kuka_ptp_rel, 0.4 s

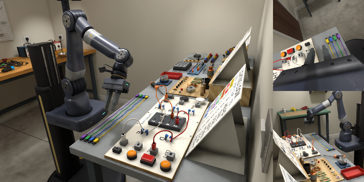R joints 8 21 93 -41 68 -73, 451 -191 146, -1 -62 -79, -99 11 -7, 27. Torso joints 440. Base. Camera 924 -781 511, -46 81 -37, 88 48 -6

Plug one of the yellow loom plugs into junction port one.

PTP_REL {A1 -1.38, A2 6.05, A3 13.65, A4 -20.52, A5 -6.10, A6 19.10}
